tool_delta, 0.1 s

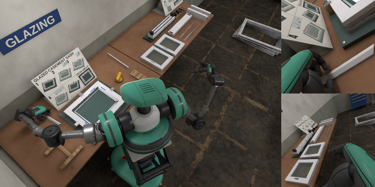R 458 960 862, -65 52 55, 64 0 76, 96, tips 15 -12 123, 21 106 124, 4 106 125, -13 107 122, -28 104 102. L -637 1244 581, 1 100 0, -47 0 -88, 12, tips 18 -27 107, 18 -66 108, 6 -43 74, -10 -40 66, -22 -39 60. Base. Camera 1263, 4 84 54, 100 -5 0

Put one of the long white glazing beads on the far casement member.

R500500500 L498499502t500501500i500500499m500500500r500500499l500500500 B500500500
